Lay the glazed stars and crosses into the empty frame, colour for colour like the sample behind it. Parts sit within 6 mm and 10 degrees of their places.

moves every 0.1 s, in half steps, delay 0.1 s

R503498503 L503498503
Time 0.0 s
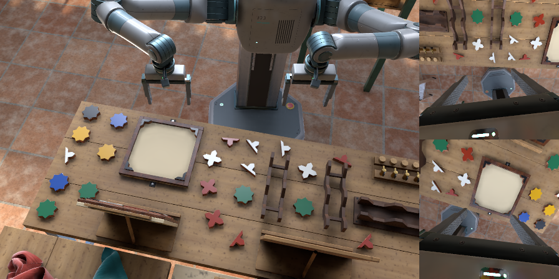C558 R458797471500600500400500502128e404744536 L575784460500600500400500502128e656731482

R501494502 L503494503
R501484502e502486496 L503484503e499488498
R501468502e502470496 L501470502e499474498
R503452503e502454496 L501454502e499458498
R503438503e503444495 L503440503e497448500
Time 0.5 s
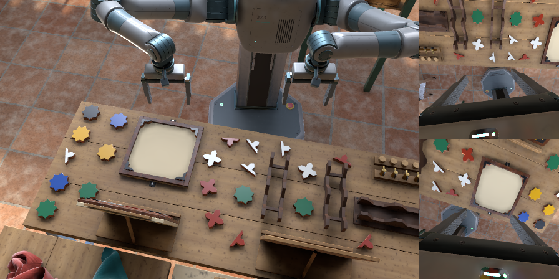C558 R458796471500600500400500502128e404742536 L575782460500600500400500502128e656729482

R503434503e503442495 L503434503e497446500
R503436500e503444495 L503436503e497446500
R503440503e503446495 L501442502e499448498
R503444503e502446496 L501444502e499448498
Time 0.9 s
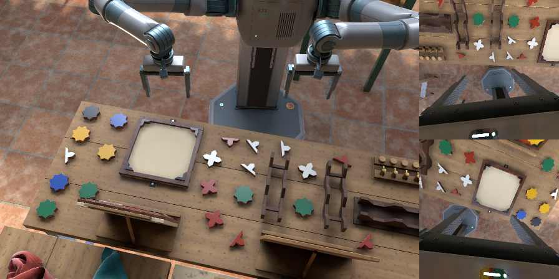C558 R458786471500600500400500502128e404733536 L575773460500600500400500502128e656720482

R503444503e502444496 L501444502e499448498
R503446503e502446496 L503448503e500450497
R503444503e502446496 L503446503e500450497
R503442503e502446496 L504444502e500448497
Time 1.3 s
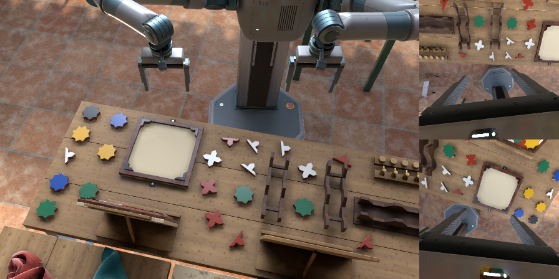C558 R458777471500600500400500502128e404724536 L575764460500600500400500502128e656711482

R501442502e502444496 L504444502e499448498
R501444502e502446496 L503444503e499448498
R501446502e502446496 L503448503e497450497
R503454503e502448496 L501454502e499452496
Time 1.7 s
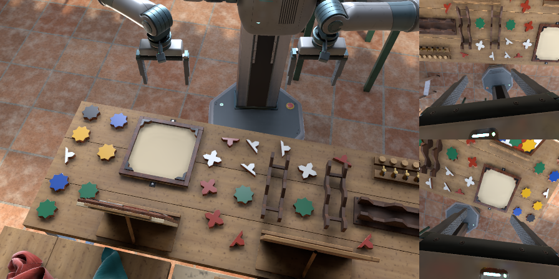C558 R458768471500600500400500502128e404716536 L575755460500600500400500502128e656703482

R503466503e499458496 L501466502e500464494
hold
hold
hold
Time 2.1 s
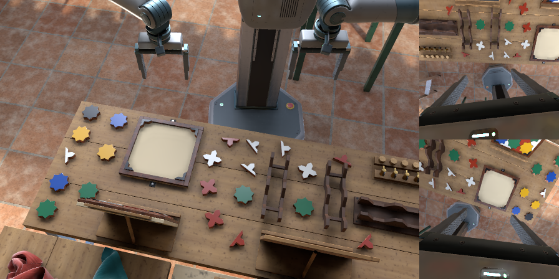C558 R458762472500600500400500502128e404709536 L575749460500600500400500502128e656696482

hold
hold
hold
B503497499
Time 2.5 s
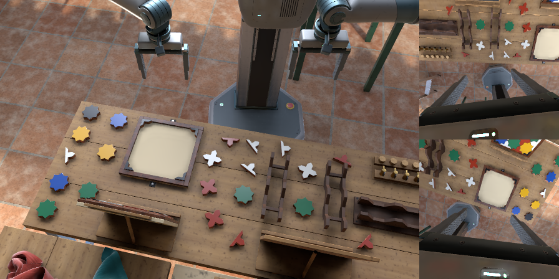C558 R458762471500600500400500502128e404709536 L575749460500600500400500502128e656696482

B510490496
B519480492
B527472489
B535464487
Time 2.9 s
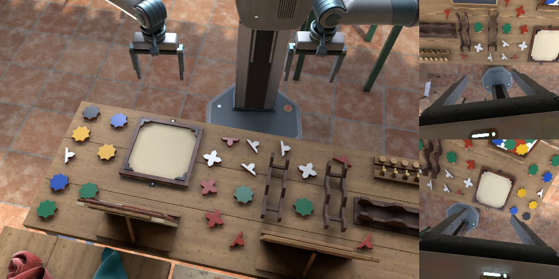C558 R452761469500600500400500504128e400708534 L569749456499600500400499504128e651696477

R493502498 B540458484
B544454482
B546452481
B547451481
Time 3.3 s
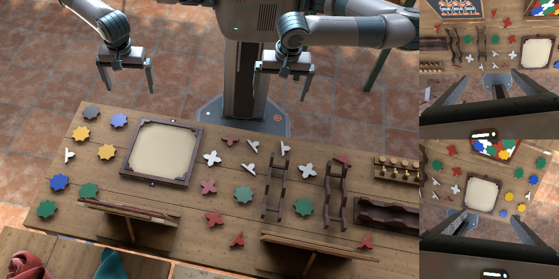C558 R427762456500600500400500509128e380708525 L543749438500600500400500508128e629696458

B546452482
B544455483
B540459484
B534465486
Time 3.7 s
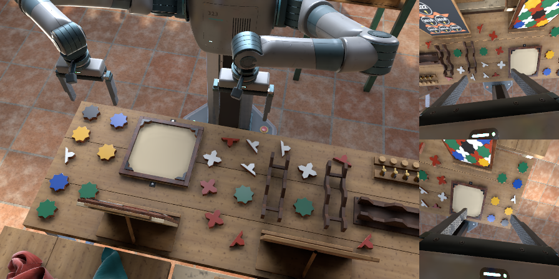C558 R400763445500600500401500514128e357708516 L515749421500600500401500513128e602695436

B527472489
B519480492
B510489496
hold
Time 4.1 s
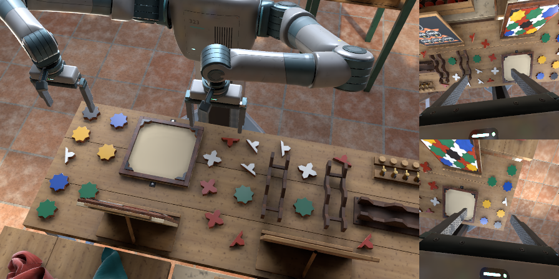C558 R385762440501600500401500517128e342708512 L499749412500600500401500516128e584695423

hold
hold
hold
hold
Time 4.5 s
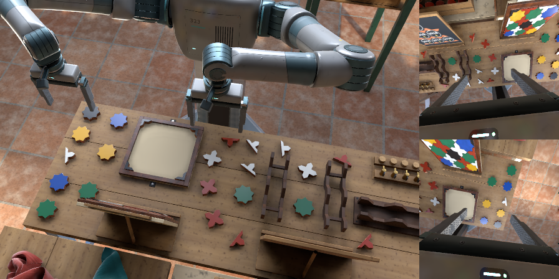C558 R386762441500600500401500517128e341708511 L500749413500600500401500516128e583695422

L497500500
hold
hold
hold
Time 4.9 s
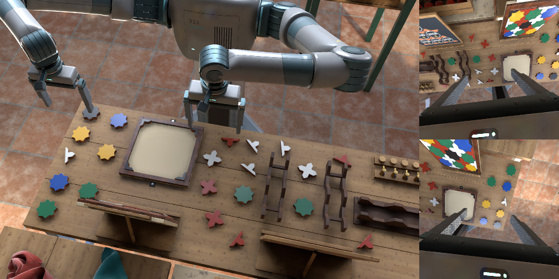C558 R385762440500600500401500517128e341708511 L499749412500600500401500516128e582696422

hold
hold
hold
R522508492502508499460 L522512495500496500460
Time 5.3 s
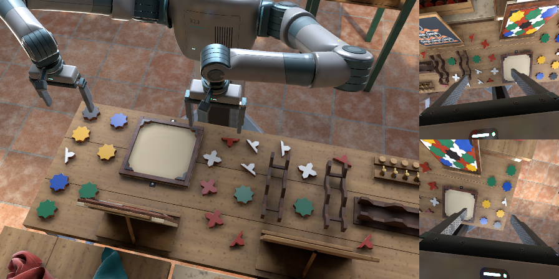C558 R385762440500600500401500517128e341708511 L499749412500600500401500516128e583695422

R544520478503518500460 L547526487500492500460
R576536462507530499460 L576546475500486500460
R595548448509538498460e543470406 L594560465500484500460
R608558443509542498462 L606570461500482500460
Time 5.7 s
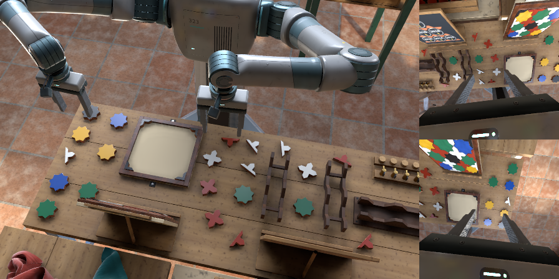C558 R392766436501600502404500527064e343707506 L506754410500600500401500512088e588698422

R612560440507544496500 L607572459500480500460e591552518
R613560441507546496500 L607572462500480500460e589552522
R610560441508546494500 L607570462500480500465e587552526
R610562441508546494500 L608570464500480500500e584554528
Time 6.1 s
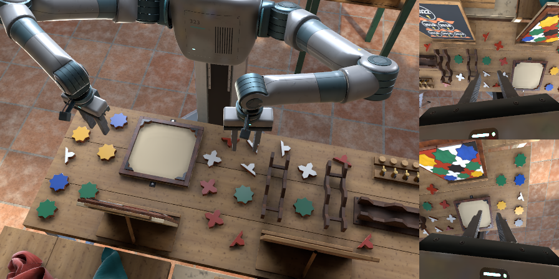C558 R409776426503600507413499550041e351702489 L523766403500600501400500501041e603707425

R612562440506546492500 L608572461500480500500
R613560439506546492500 L608572461499480498500
R612560437506546492500e572518405 L608572461499480498500
R610560438505546490500e574520411 L607572462499480498500
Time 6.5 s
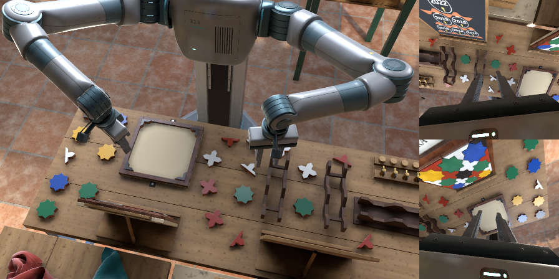C558 R427786416509599510429499570041e362703472 L540777396500600501401500490041e616716430

R610560441504546492500 L607572462499480498500
R610560441504546492500 L606570461497478500500
R609560440502546490500 L606570461497478500500
R609562440502548490500 L606570461500480500500e544536534
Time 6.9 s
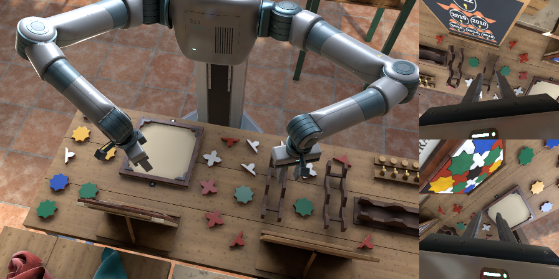C558 R445796406516598510449499586041e374706458 L558789390500600500402500478041e627724436

R609562440502548490500 L606572461500480500500
R609560440501546489500e579540436 L606570461499480498500
R609560440501546489500e579542441 L604572462499480498500
R607560438501546489500e580544446 L607570462499480498500
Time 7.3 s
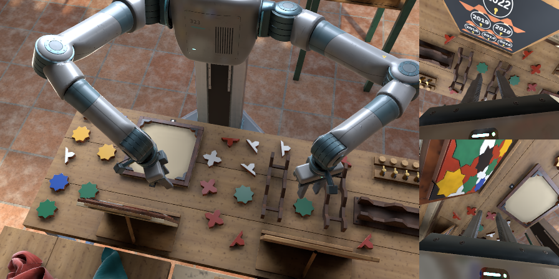C558 R463806396523597507473499596041e386712447 L575801383500600501406500467041e635730442

R607560438499546490500e582546449 L604570462499480498500
R607560438498546488500e587548451 L606570461499480498500
R607560438497546490500e589544456 L604570462499480498500
R607560438497546490500e594544460 L606570461499480498500
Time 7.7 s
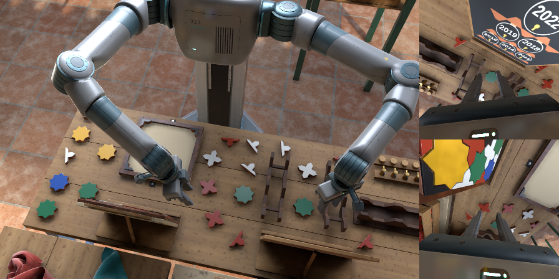C558 R480816386529596502498499600041e400719439 L592813376500600501410500457041e639735446

R607560438497546490500 L604570462497480500500
R607558438497546490500 L606570461497480500500
R606560439495546488500 L606570461499480498500
R606560439494548490500 L606570461499480498500
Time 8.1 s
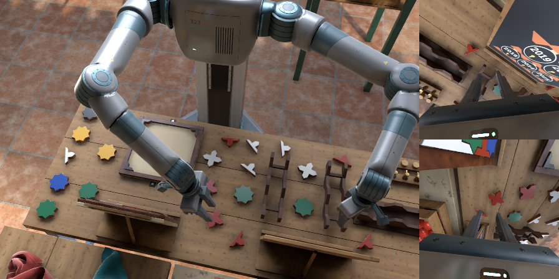C558 R498826375534594493523499597041e415726432 L609825369499600501415500447041e641740447

R606560439494546490500 L603570460499480498500
R603560442492546491500 L600572463499480498500
R595560446492542491500 L591572465499480498500
R576558457494538492500e593564495 L575568474499482498500
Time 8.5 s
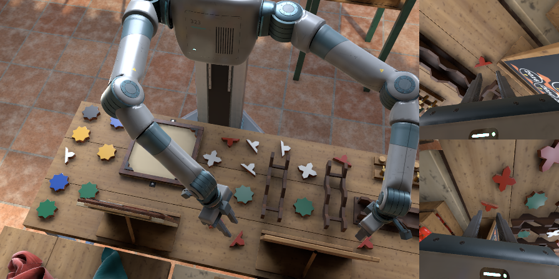C558 R515837366535592482547499588041e433734429 L626837363499600501422500438041e638746445

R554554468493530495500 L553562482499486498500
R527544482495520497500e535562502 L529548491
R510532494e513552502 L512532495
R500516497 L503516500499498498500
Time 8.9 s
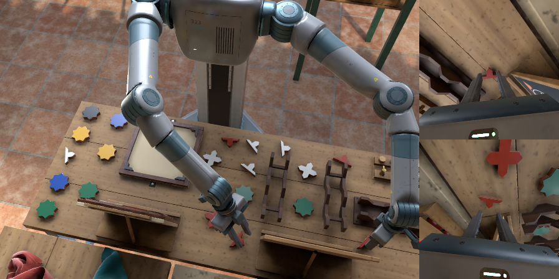C558 R525846360534590474561500579041e445742428 L635847359499600501426500432041e634752441

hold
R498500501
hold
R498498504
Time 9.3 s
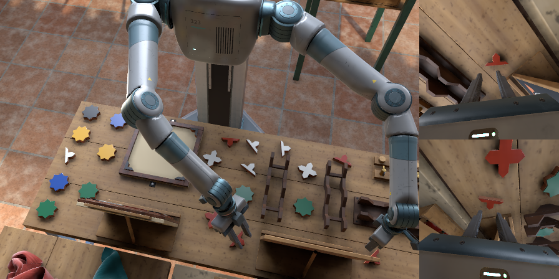C558 R525847360534590473561500579041e445746428 L635849359500600501427500432041e633754440

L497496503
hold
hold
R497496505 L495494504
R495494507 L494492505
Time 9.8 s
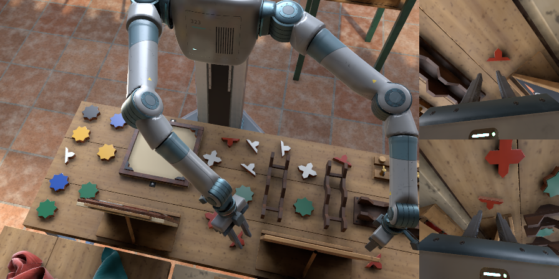C558 R525847360534590473561500579041e445746428 L635849359500600501427501432041e633753440

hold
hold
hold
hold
